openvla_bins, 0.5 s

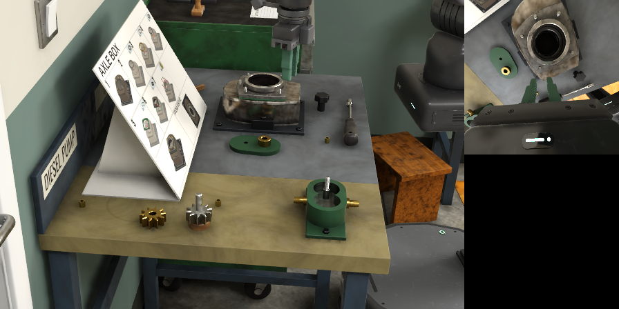R 127 -183 1629, -2 88 48, 46 -42 78, 21. Base. Camera 1608, 2 -88 -48

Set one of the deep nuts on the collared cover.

184 183 96 131 23 70 48 128 128 128
